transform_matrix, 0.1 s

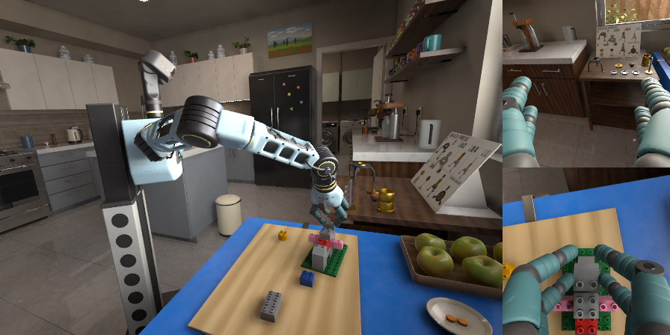R 563 -415 116, 35 32 -88, 68 -73 0, 16, tips 19 -16 131, 19 16 131, -19 22 133, -19 -21 133. L 377 422 424, 91 -38 -19, -40 -90 -14, 112, tips 19 66 131, 19 -66 131, -19 -66 131, -19 66 131. Base. Camera 180 -997 439, 23 95 -23, 97 -25 -6
right matrix: 0.643 0.683 0.346 0.563 0.604 -0.730 0.319 -0.415 0.471 0.003 -0.882 0.116; gripper: 0.016; thumb: 0.019 -0.016 0.131; index: 0.019 0.016 0.131; middle: -0.019 0.022 0.133; ring: -0.019 -0.021 0.133
left matrix: 0.120 -0.404 0.907 0.377 -0.199 -0.905 -0.377 0.422 0.973 -0.136 -0.189 0.424; gripper: 0.112; thumb: 0.019 0.066 0.131; index: 0.019 -0.066 0.131; middle: -0.019 -0.066 0.131; ring: -0.019 0.066 0.131
base: 0.000 0.000 0.000

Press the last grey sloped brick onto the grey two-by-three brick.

right matrix: 0.649 0.677 0.348 0.559 0.598 -0.736 0.316 -0.418 0.470 0.003 -0.883 0.113; middle: -0.019 0.006 0.128; ring: -0.019 -0.004 0.128
left matrix: 0.119 -0.404 0.907 0.377 -0.199 -0.905 -0.377 0.422 0.973 -0.136 -0.188 0.424
